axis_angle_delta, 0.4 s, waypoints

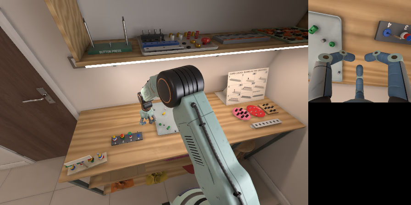R 537 168 90, 3 0 -100, 34 94 1, 26, tips 0 -21 133, 18 11 132, -18 11 132. Base. Camera 49 197 774, 70 -11 -71, -16 -99 0

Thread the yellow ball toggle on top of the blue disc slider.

position: 10.8 -12.6 -1.7; rotation: -0.15 -0.33 0.93 23.4; gripper: 2.6; thumb: 0.0 0.1 0.0; index: 0.1 0.0 0.0; middle: -0.1 -0.1 0.0
base: 0.0 0.0 0.0
